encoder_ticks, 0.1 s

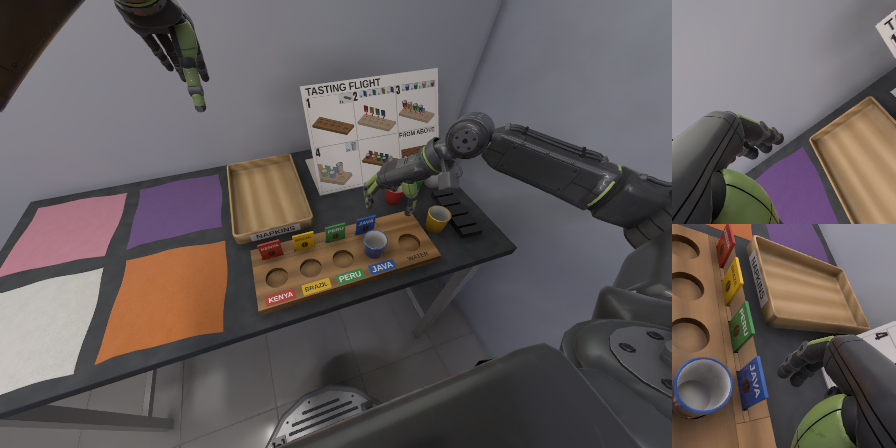R joints 62 71 -62 110 94 -59 -19, 452 -271 121, 0 0 -100, 62 79 0, 74, tips 15 2 124, 24 91 125, 7 92 125, -10 40 66, -22 39 59. L joints 103 15 -65 72 62 -99 51, 588 51 372, 0 0 -100, -100 0 0, 96, tips 15 12 123, 21 -106 124, 4 -106 125, -13 -107 122, -28 -104 102. Torso joints 437. Base. Head -18 50. Camera 97 -26 552, 61 -20 -77, -31 -95 0
2752,2861,1348,3295,3113,1376,1830,74,15,2,124,24,91,125,7,92,125,-10,40,66,-22,39,59,3215,2213,1303,2871,2750,927,2623,96,15,12,123,21,-106,124,4,-106,125,-13,-107,122,-28,-104,102,437,0,0,2048,1843,2616

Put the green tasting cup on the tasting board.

2757,2848,1359,3216,3140,1357,1774,74,15,2,124,24,91,125,7,92,125,-10,40,66,-21,39,59,3215,2214,1304,2872,2750,926,2623,96,15,12,123,21,-106,124,4,-106,125,-13,-107,122,-28,-104,102,437,0,0,2048,1843,2616
